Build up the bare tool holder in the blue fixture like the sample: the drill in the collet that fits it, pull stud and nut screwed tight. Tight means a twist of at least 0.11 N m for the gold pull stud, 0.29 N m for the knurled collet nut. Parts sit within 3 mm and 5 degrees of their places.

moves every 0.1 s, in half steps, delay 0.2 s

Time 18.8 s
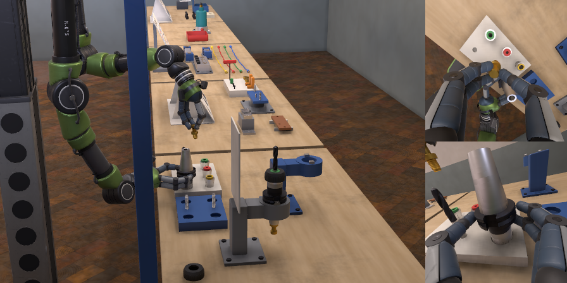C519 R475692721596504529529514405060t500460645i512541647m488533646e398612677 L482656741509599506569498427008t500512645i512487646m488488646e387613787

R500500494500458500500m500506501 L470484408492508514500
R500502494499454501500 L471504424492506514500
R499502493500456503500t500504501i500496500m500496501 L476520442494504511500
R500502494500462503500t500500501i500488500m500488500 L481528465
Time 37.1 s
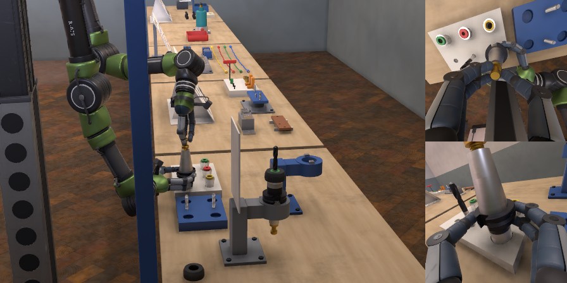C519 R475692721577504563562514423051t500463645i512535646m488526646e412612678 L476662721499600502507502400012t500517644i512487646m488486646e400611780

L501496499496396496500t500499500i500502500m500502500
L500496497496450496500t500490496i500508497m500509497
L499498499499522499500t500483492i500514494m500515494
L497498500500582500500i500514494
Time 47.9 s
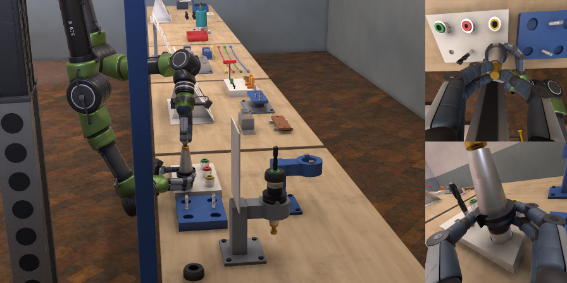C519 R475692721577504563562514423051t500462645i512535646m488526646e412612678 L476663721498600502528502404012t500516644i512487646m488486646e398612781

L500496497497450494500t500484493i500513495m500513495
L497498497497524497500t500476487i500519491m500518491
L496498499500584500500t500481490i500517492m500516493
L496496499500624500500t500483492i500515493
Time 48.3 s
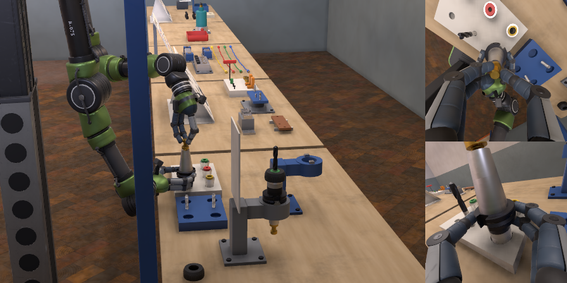C519 R475692721577504563562514423051t500462645i512535646m488526646e412612678 L476663721500600500564501423007t500513643i512489645m488488645e394612782

L496496499499644499500t500484493i500514494m500514494
L496496499497650500500
L496496499496652501500t500485493i500513494m500513495
L496496501497654503500
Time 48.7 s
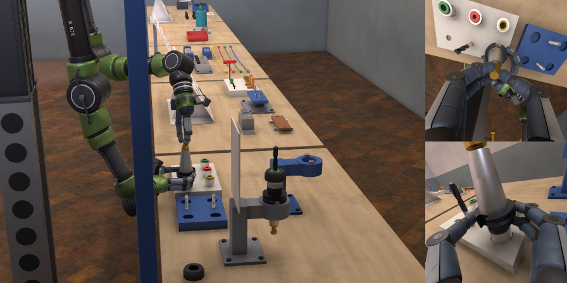C519 R475692721577504563563514423051t500462645i512535646m488526646e412612678 L476663721500600502506502400006t500512643i512490645m488489645e401611779

L496496501497646503500t500486494i500512495
L496496501497608503500m500512495
hold
hold
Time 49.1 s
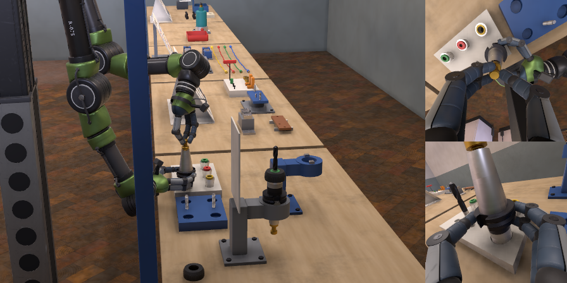C519 R475692721577504563562514423051t500462645i512535646m488526646e412612678 L476663721501600501432501427006t500513643i512490645m488489645e412608774

Lt500487495i500511496m500511496
Lt500488495
hold
Lt500491497i500508497m500508497
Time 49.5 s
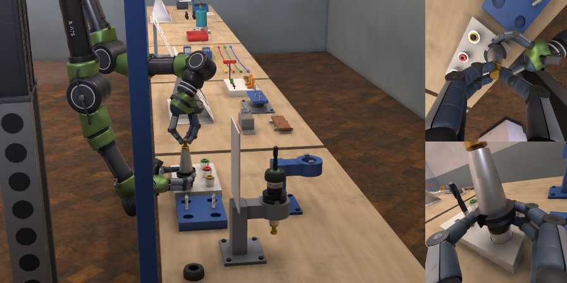C519 R475692721577504563562514423051t500462645i512535646m488526646e412612678 L475663721500600500420500440006t500513643i512490646m488488645e413607773

L497496500500498500500t500497499i500503499m500503499
L497496500500490500500t500501500i500499500m500499500
L499498501500452500500t500502500i500498500m500498500
L500498500501408499500
L500498500501372499500
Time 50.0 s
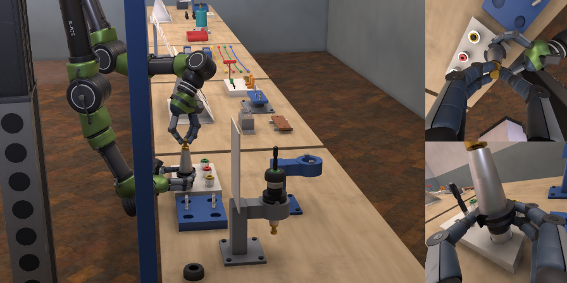C519 R475692721577504563562514423051t500462645i512535646m488526646e412612678 L475663721500600500424500435010t500514644i512488646m488486646e413607773

L497498500499356499500
L499498501499350499500
L499498501497348497500m500501499
L500498500497348497500
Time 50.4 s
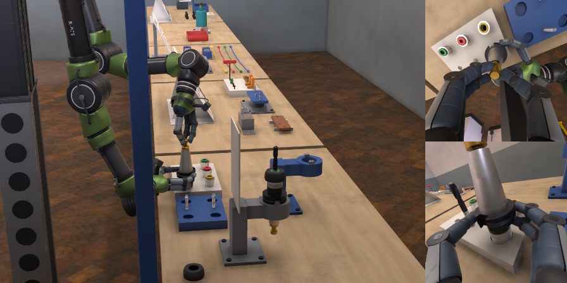C519 R475692721577504563562514423051t500462645i512535646m488526646e412612678 L476663721500600502476502403012t500515644i512488646m488485646e403611779

L500498500496356496500t500503502i500499501m500502501
L501498499496396496500t500495498i500505498m500504499
L500498497497450494500t500485493i500513495m500511496
L499498499500524497500t500478489i500518492m500516493
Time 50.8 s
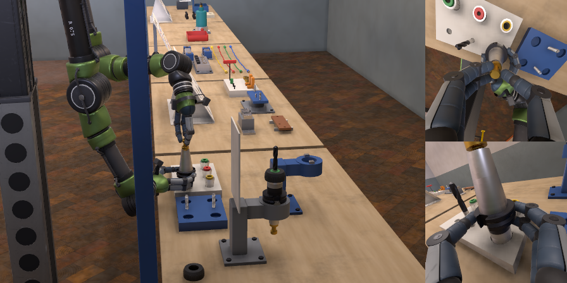C519 R475692721577504563562514423051t500462645i512535646m488526646e412612678 L476663721498600501559501419012t500516645i512487646m488487646e394612782

L496498499501584499500t500486493i500513494m500511495
L496496499500624500500t500487495i500513495m500511496
L496496499497642500500i500512495
L496496499497650500500
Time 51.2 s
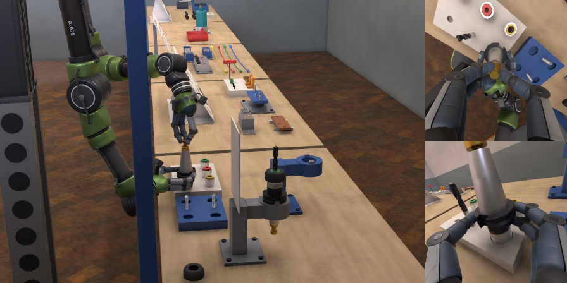C519 R475692721577504563563514423051t500462645i512535646m488526646e412612678 L476663721499600502535502406006t500513643i512490645m488489645e396612781

L496496499496652501500t500486494
L494496500496654501500
L496496501497646503500t500491496i500509496m500507497
L496496501497606503500t500497499i500503499m500503499
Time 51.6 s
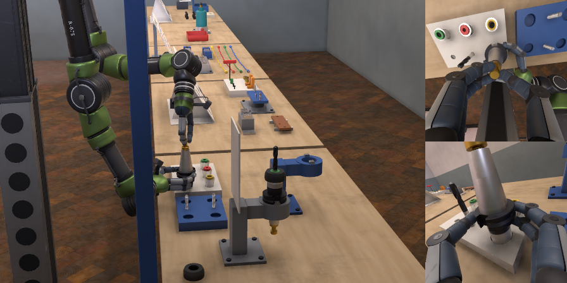C519 R475692721577504563562514423051t500462645i512535646m488526646e412612678 L476663721501600501456501410006t500513643i512490645m488489645e407610777

L497496500499552501500t500501500i500499500m500499500
L499498499500478500500t500502500i500498500m500498500
L500498500500416500500
L500498500500374500500
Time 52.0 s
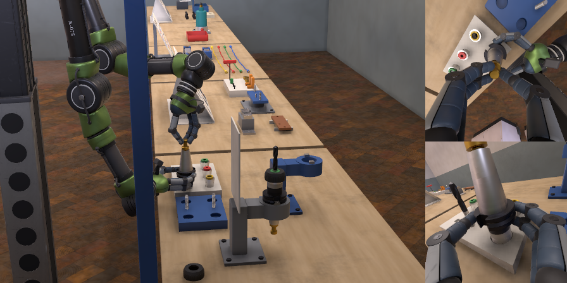C519 R475692721577504563563514423051t500462645i512535646m488526646e412612678 L475663721500600500423500436009t500514644i512488646m488487645e412608774

L499498501500356500500
L499498501499350499500
L500498500499348499500m500502499
L500498500497348497500m500501500
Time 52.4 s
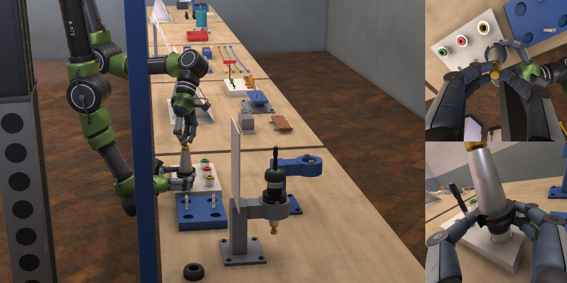C519 R475692721577504563562514423051t500462645i512535646m488526646e412612678 L476663721499600502486502401012t500515643i512487646m488485646e403611779

L501496499497356497500t500504502i500500501m500501501
L501496499497396494500t500494498i500506498m500505499
L500496497497450494500t500483493i500514494m500513495
L499498499499522496500t500476487i500520490m500518491
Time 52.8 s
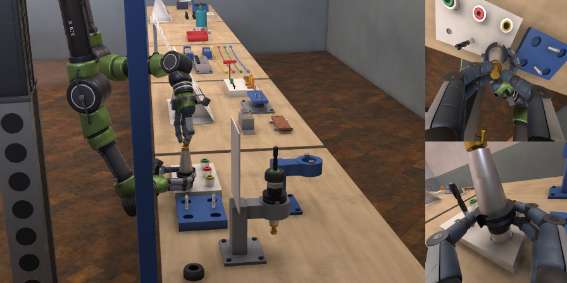C519 R475692721577504563562514423051t500462645i512535646m488526646e412612678 L476663721498600501559502419012t500516644i512488646m488487646e395612782

L497498500499582499500t500481491i500517492m500516493
L496496499500624500500t500483492
L496496499497644500500t500484493i500515494m500514494
L496496499497650500500t500485493i500514494
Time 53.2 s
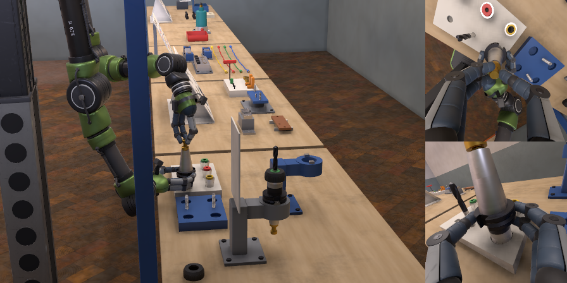C519 R475692721577504563563514423051t500462645i512535646m488526646e412612678 L476663721499600501544501410006t500512643i512490645m488489645e396612781

L496496499496652501500m500513495
L494496500497654500500t500486494i500513495m500512495
L496496501497646503500t500490496i500509496m500509497
L496496501497606503500t500497499i500503499m500503499
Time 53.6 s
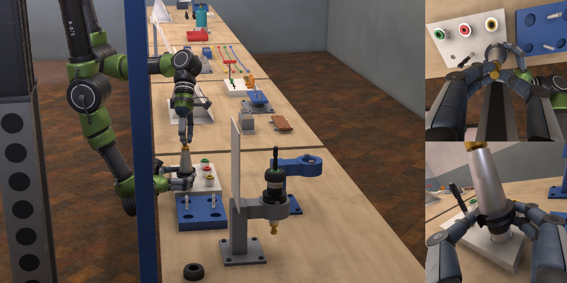C519 R475692721577504563562514423051t500462645i512535646m488526646e412612678 L476663721500600502466502406006t500513643i512490645m488489645e407610777

L497496500497552503500t500501500i500499500m500499500
L497498500500478500500t500501500i500499500m500499500
L500498500500416500500
L500498500500374500500
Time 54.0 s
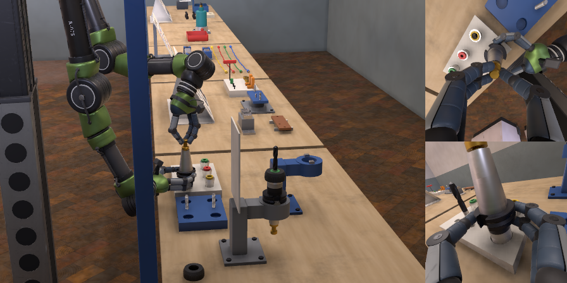C519 R475692721577504563563514423051t500462645i512535646m488526646e412612678 L475663721500600500423500436009t500514643i512488646m488487646e412608774

L500498500500356500500m500501499
L500498500499350499500
L500498500499348499500i500500499
L500498500497348497500
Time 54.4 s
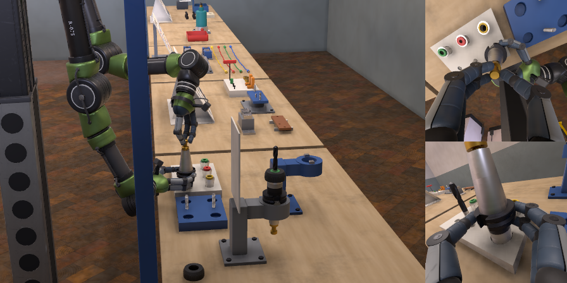C519 R475692721577504563562514423051t500462645i512535646m488526646e412612678 L476663721499600502486502401010t500515644i512488646m488486645e403611779

L500498500497356497500t500500501i500501500
L499496499496396496500t500491497i500508498m500507498
L499496499497448494500t500481491i500516494m500515494
L499498499499522496500t500478488i500518492m500517493
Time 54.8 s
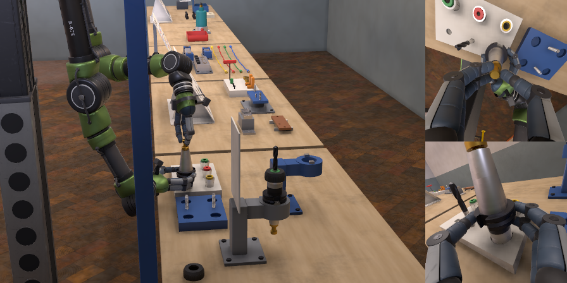C519 R475692721577504563562514423051t500462645i512535646m488526646e412612678 L476663721498600501553502415011t500515644i512488645m488486645e395612782

L497498500500582497500t500480490
L496498499500624500500t500483492i500515494m500513495
L496496499499644501500t500486494i500513495m500511496
L496496499497650500500t500490496i500509497m500507498
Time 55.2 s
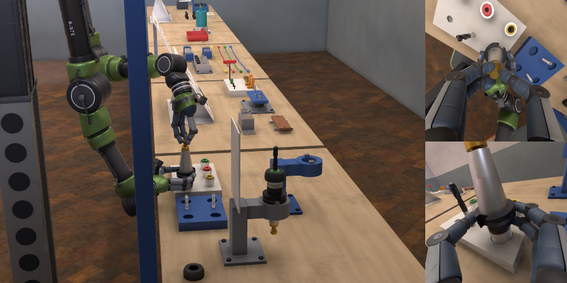C519 R475692721577504563563514423051t500462645i512535646m488526646e412612678 L476663721500600502535502407006t500513643i512490645m488489645e396612782

L496496499496652501500t500489495i500510496m500508497
L494496500496654501500t500487495i500511496m500509497
L496496501497646503500i500511495
L496496501497608503500t500488495
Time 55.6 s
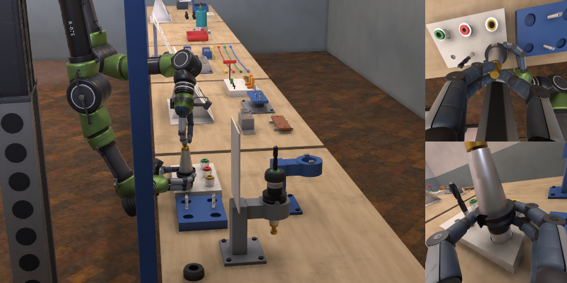C519 R475692721577504563562514423051t500462645i512535646m488526646e412612678 L476663721501600501456502410007t500513643i512490646m488489645e407610777

L497496500t500489495i500510496m500508497
Lt500490496i500509496m500507497
Lt500495498i500505498m500503499
hold
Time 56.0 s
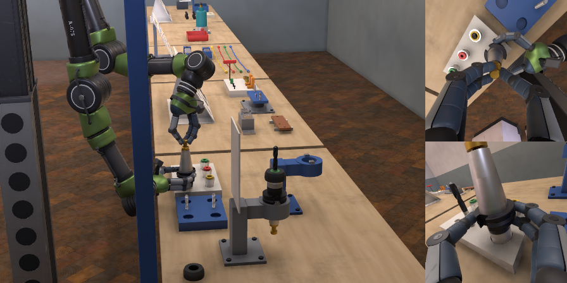C519 R475692721577504563563514423051t500462645i512535646m488526646e412612678 L475663721500600500421500438007t500513644i512490646m488488645e413607773

Lt500495498i500505498
Lt500496499i500504499m500503499
L497498500t500499500i500501500m500501500
L497500500500490500500t500501500i500499500m500499500
L499500499501450499500t500502500i500498500m500498500
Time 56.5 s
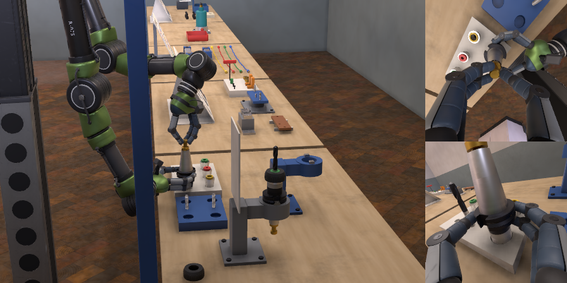C519 R475692721577504563562514423051t500462645i512535646m488526646e412612678 L475663721500600500420500440009t500514644i512489646m488488646e414607773

L500502500501406499500
L500500500500372500500
L499500501499356499500t500499500
L499498499497350497500
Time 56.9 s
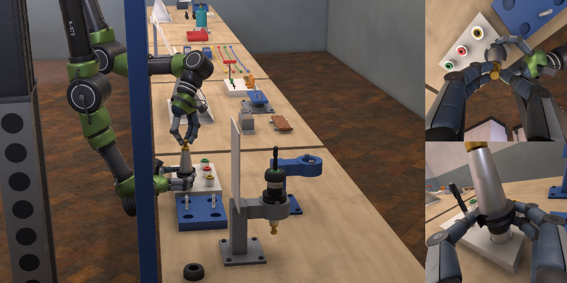C519 R475692721577504563563514423051t500462645i512535646m488526646e412612678 L476663721500600502449501414013t500516644i512487646m488485646e409609776

L499498499497350497500
Rt500530493i500471491m500476491 L500498500497348497500
L500496500497356497500t500499501i500499500m500502500
L501496499497396494500t500496499i500505499m500504499
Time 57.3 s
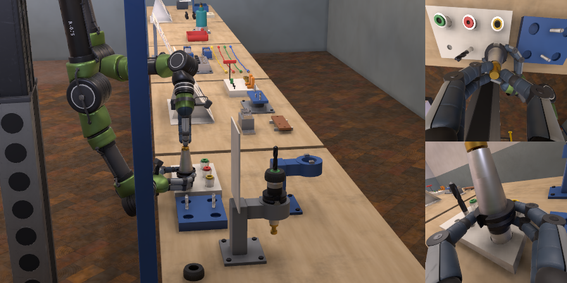C519 R475692721577504563562514423051t500462645i512534646m488526646e412612678 L476663721498600502537502407012t500515644i512487646m488485646e398612781

L500496497497450494500t500488495i500511496m500509497
L499498499499524496500t500484492i500515494m500512495
L497498500500584500500t500488494i500512495m500511496
L497498500500624500500t500489495i500512495
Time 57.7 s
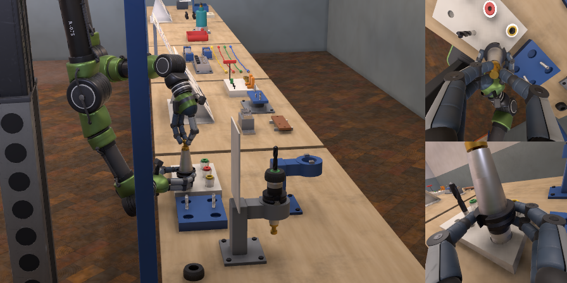C519 R475692721577504564563514423051t500462645i512534646m488526646e412612678 L476663721500600501561501421007t500512644i512488646m488487645e394612782

L496496499499644501500t500494498i500508497m500505498
L496496499497650500500t500493498i500508497m500506498
L496496499496654501500t500492497i500509497
L497496500496654501500t500490496i500510496m500507497
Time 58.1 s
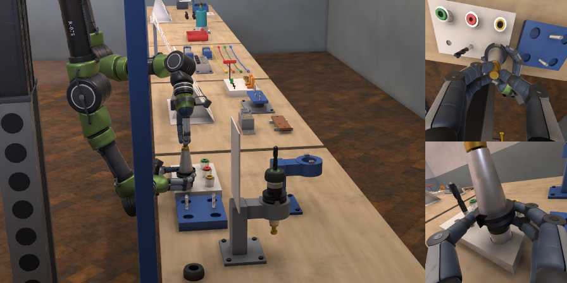C519 R475692721577504563562514423051t500462645i512534646m488526646e412612678 L476663721500600502496502400007t500513644i512489646m488488645e401611779

L496496501497646503500t500493497i500507497m500506498
L496496501497606503500t500498499i500502499m500502499
L497496500500552503500t500501500i500499500m500499500
L497498500500478503500t500502500i500498500m500498500
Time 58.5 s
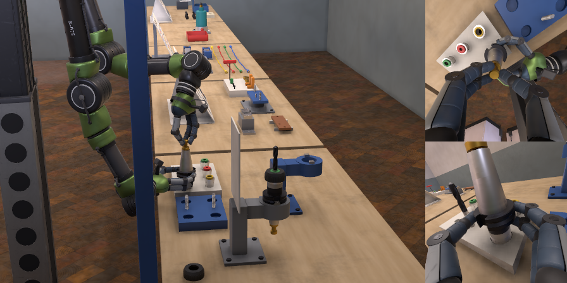C519 R475692721577504563562514423051t500462645i512534646m488526645e412612678 L476663721501600500425501434008t500513644i512488646m488487645e412608774

L500498500500418500500t500502500i500498500m500498500
L499498501500376500500
L499498501500358500500
L497498500499350499500
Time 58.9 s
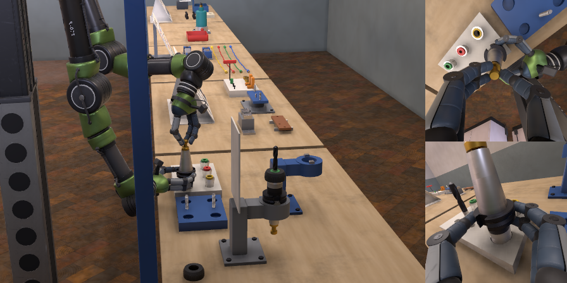C519 R475692721577504563562514423051t500462645i512534646m488526645e412612678 L476663721500600501457501410013t500515644i512486646m488484646e408609776

L500498500499348499500
L500498500497348497500
L500498500497356497500t500499501i500501500m500502501
L500498500497396494500t500499500i500502499m500501500
